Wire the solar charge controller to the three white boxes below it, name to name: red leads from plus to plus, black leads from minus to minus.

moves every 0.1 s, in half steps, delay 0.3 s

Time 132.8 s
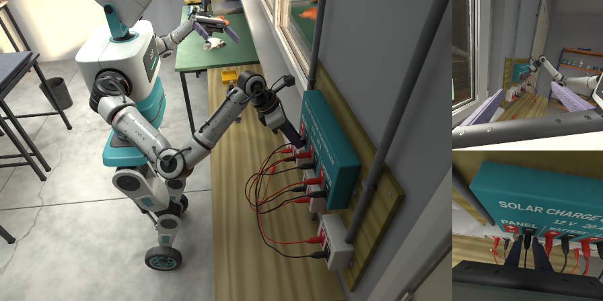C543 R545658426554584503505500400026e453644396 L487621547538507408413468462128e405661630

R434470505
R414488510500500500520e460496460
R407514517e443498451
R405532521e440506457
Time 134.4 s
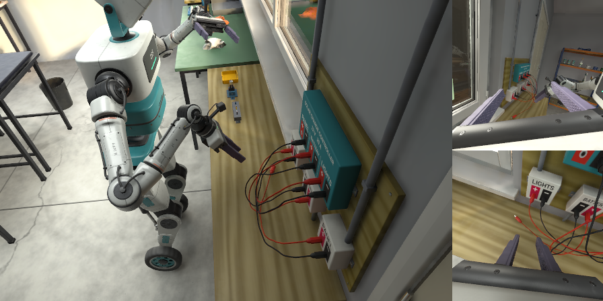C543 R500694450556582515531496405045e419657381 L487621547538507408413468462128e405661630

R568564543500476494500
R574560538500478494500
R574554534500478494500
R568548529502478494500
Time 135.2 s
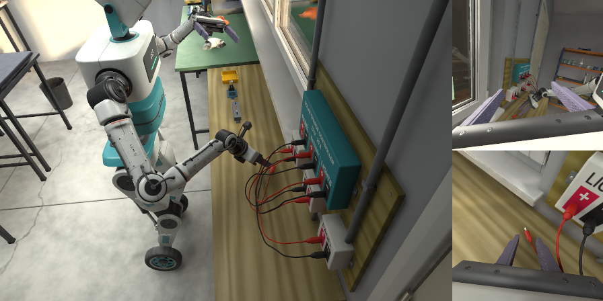C543 R526722467554577533561492421045e432669397 L487621547538507408413468462128e405661630

hold
hold
hold
hold
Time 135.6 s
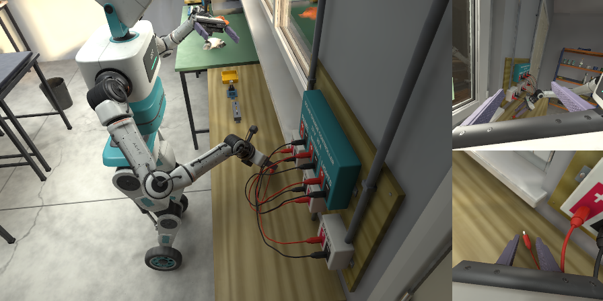C543 R530725469554577535563491423045e434670400 L487621547538507408413468462128e405661630

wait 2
R508514504502500498500
R514526507
R512530509
R510526507
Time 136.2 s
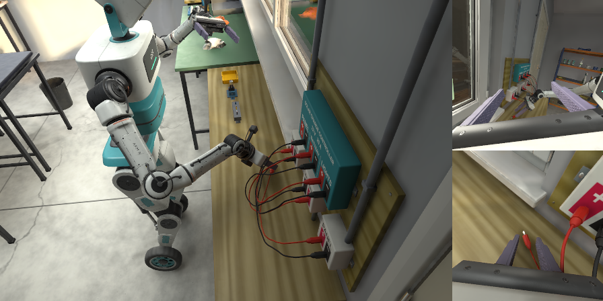C543 R530726469554576535562491422045e434671400 L487621547538507408413468462128e405661630

R506520504
R504510502
R502504500
hold
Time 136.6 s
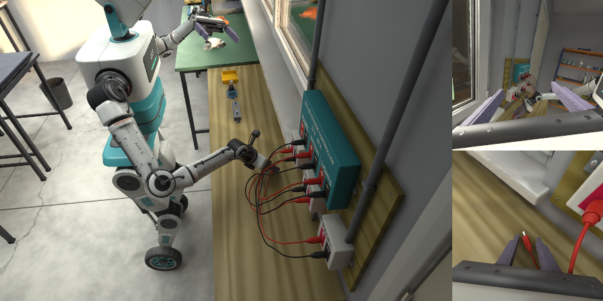C543 R533732470554576535562491422045e435672404 L487621547538507408413468462128e405661630

hold
R500500500500500500460
R500500500500500500460
R500500500500500500460
R500500500500500500460
R500502500500500500478
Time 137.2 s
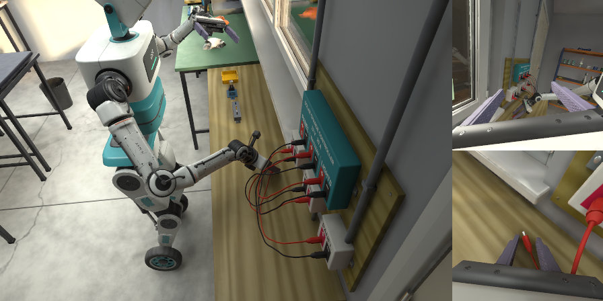C543 R533732470554576535562491422045e435673404 L487621547538507408413468462128e405661630

hold
hold
hold
hold
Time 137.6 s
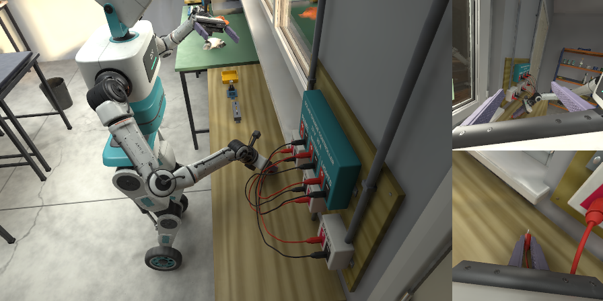C543 R533732470555576535562491422016e435673404 L487621547538507408413468462128e405661630

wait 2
R470492494500502500500
R437480487500506502500
R421466482502514502500
R415458474502522502500
R414448468504528502500
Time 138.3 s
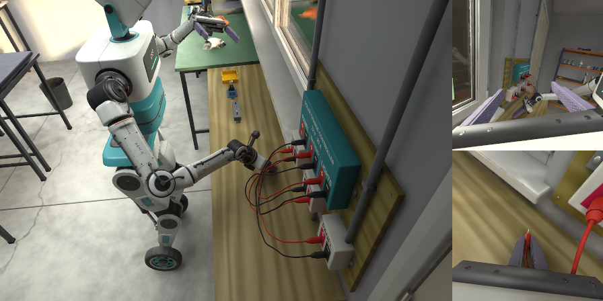C543 R528731469555576534562491422016e430673400 L487621547538507408413468462128e405661630

R420438464504530504500
R432426459504532504500
R446416455504532504500
R463408452504532504500
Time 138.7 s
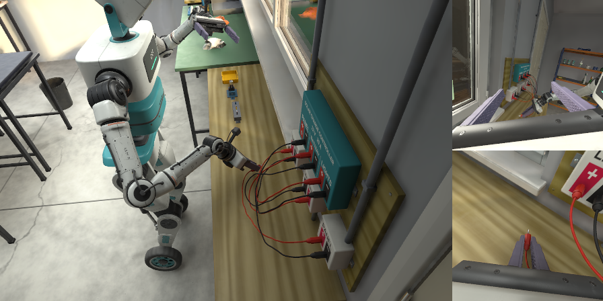C543 R510721463559576526547494412016e416671391 L487621547538507408413468462128e405661630

R482404453502532504500
R502400456502530504500e538480492
R518398457504528502500
R532400460502520502500
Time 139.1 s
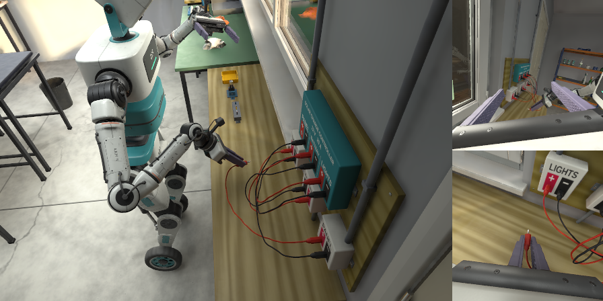C543 R499702453562577514525498403016e413666386 L487621547538507408413468462128e405661630

R544404466502512500500
R556410469
R567418471
R577426476
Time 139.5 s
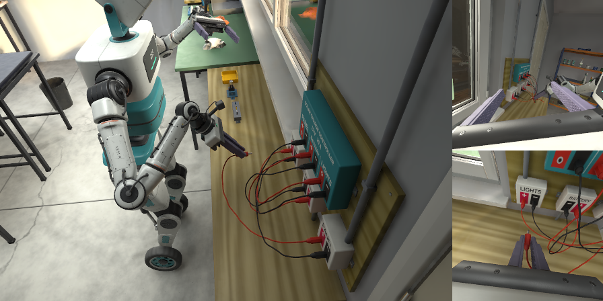C543 R504680444562578505508500400016e425661386 L487621547538507408413468462128e405661630

R585436482
R585452488
R582468492
R572486494
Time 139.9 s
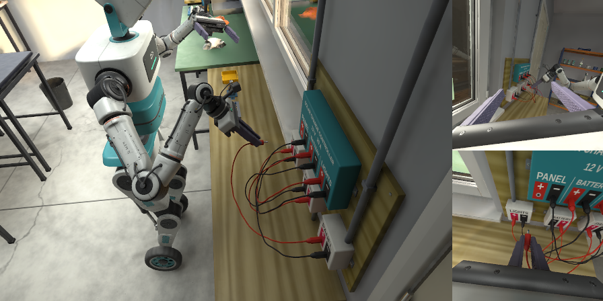C543 R521661438562578504506501400016e440654391 L487621547538507408413468462128e405661630

R558498497
R532502500
hold
R500500500
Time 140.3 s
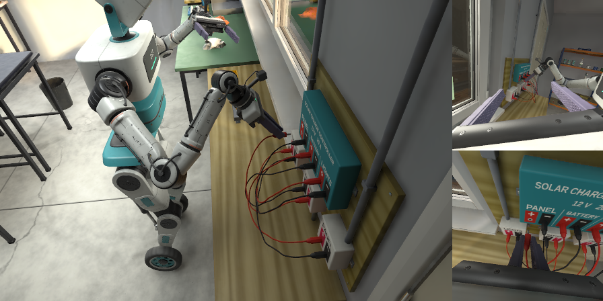C543 R536657437562578505506501400016e450651396 L487621547538507408413468462128e405661630

hold
hold
hold
hold
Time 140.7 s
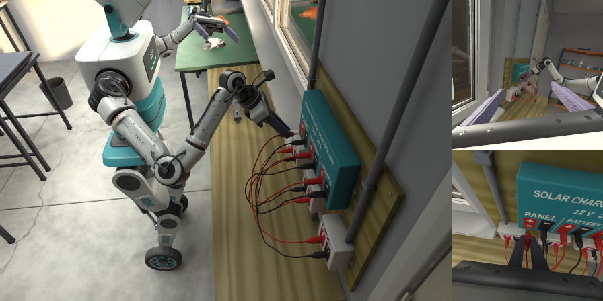C543 R538657437563578504506500400016e450651397 L487621547538507408413468462128e405661630

hold
hold
hold
hold
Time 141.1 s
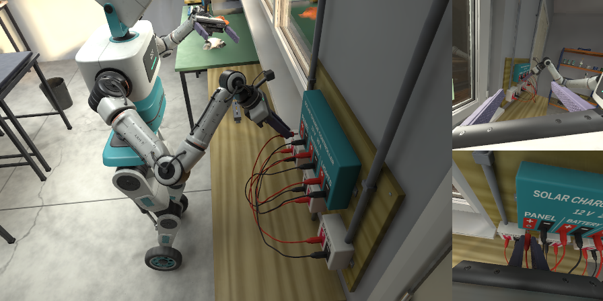C543 R538657437563578504506500400016e450651397 L487621547538507408413468462128e405661630

R504498502500502496500
R510496503500504492500
R512498503
R514500501
R514500499
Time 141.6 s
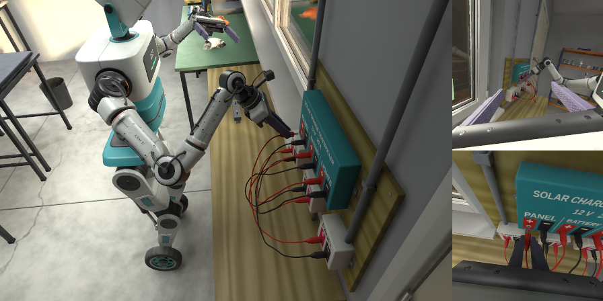C543 R539657437565576503505500400016e450651397 L487621547538507408413468462128e405661630

R514500501
R518500501
R522502501
R530502502
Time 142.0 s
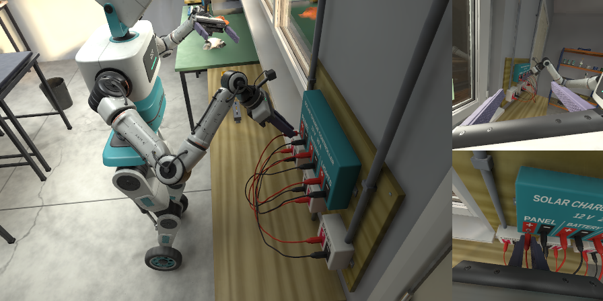C543 R542657437565576503505500400016e451651398 L487621547538507408413468462128e405661630

R532502502
R536502502
R538502502
hold
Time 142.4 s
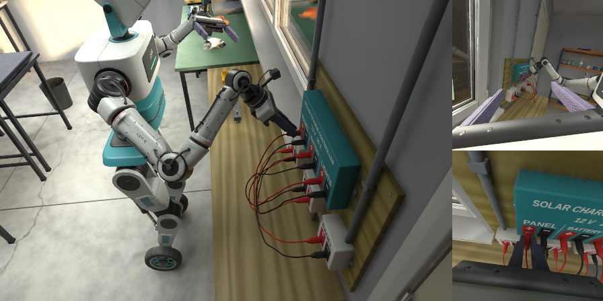C543 R544657437564577503505500400016e454650400 L486621547538507408413469462128e405661630

hold
L508504500
hold
R528502501
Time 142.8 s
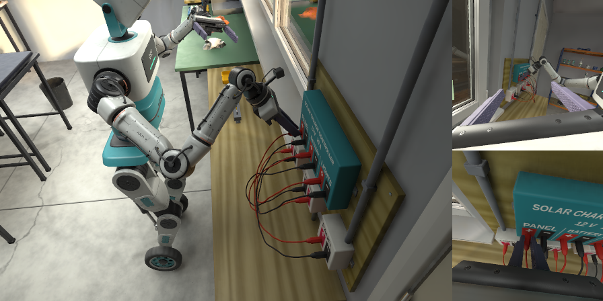C543 R545657438563578503505500400016e455649401 L486621547538507408413469462128e405661630

R512502501
R496502500
R492502500
R494502500500500496500
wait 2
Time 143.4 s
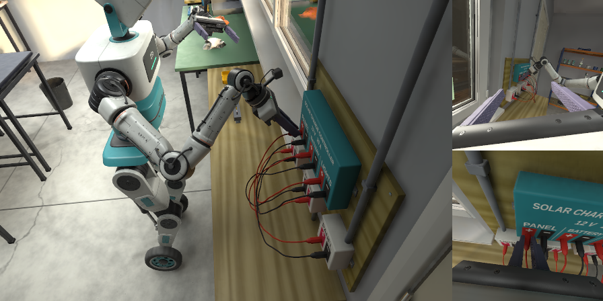C543 R545657438565576503504500400016e453651399 L488621547538507408413468462128e405661630

R500500500500500500500
hold
hold
hold
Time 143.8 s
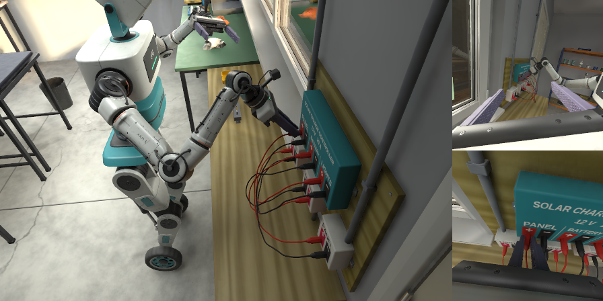C543 R545657438566575502504500400016e452651399 L487621547538507408413468462128e405661630

R498500498500500500510
R498500498500500500509
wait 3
R500500502
R500498502
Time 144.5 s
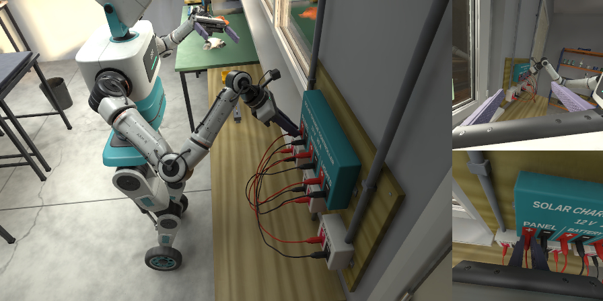C543 R545657437566575502504500400026e452651399 L487621547538507408413468462128e405661630

R484484501
R464464498
R446456495500500502500
R432458495500500502540
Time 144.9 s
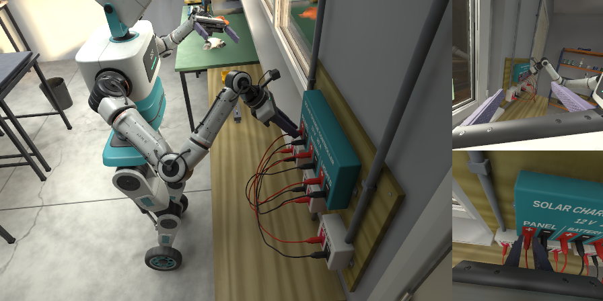C543 R544656438566575502504500400025e452651399 L487621547538507408413468462128e405661630

R422466496500500500540e474476459
R414476496500500500540e457456438
R418486494500500502540e451448436
R426496496500500502540e451460448
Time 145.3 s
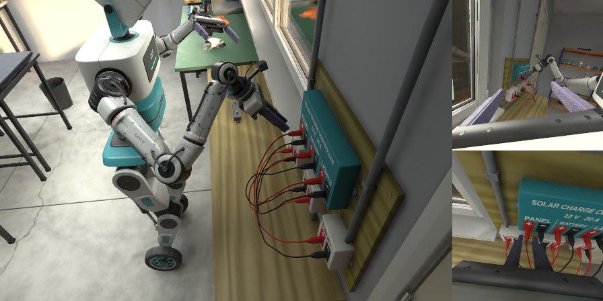C543 R531647437566575503504500400025e449647393 L487621547538507408413468462128e405661630

R438500497502500502540e460478466
R450500497502498502540e465480474
R470500498500498502540e477482481
R488502499500500502540
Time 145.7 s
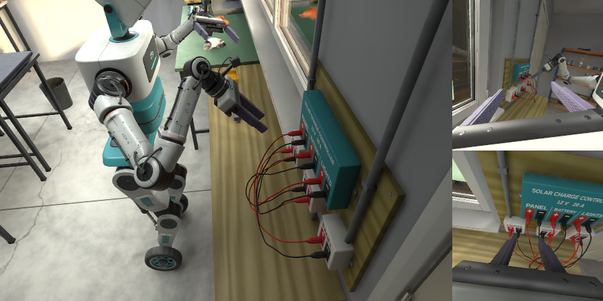C543 R514644436567574502504499400065e438639382 L487621547538507408413468462128e405661630

R500502500500500502537
hold
R500500500
hold
